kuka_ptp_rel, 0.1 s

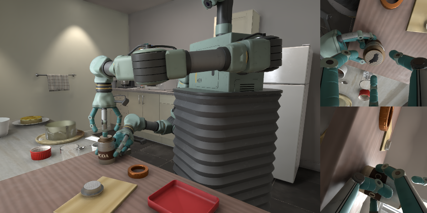R joints 2 16 -9 108 -129 66 128, 473 -73 25, 50 79 -34, 45 9 89, 57, tips 0 27 102, 9 8 148, -61 35 147. L joints 83 -1 -87 75 -134 111 121, 502 -86 132, 0 0 -100, 16 99 0, 75, tips 0 46 147, 39 -23 146, -40 -22 147. Torso joints 404. Base. Camera 578 672 341, -37 -92 -16, -93 37 0

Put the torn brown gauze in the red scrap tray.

R: GRIP(42.1)
L: PTP_REL {A1 -0.68, A2 0.04, A3 -0.24, A4 -0.28, A5 -0.28, A6 -0.63, A7 0.03}
L: GRIP(65.5)
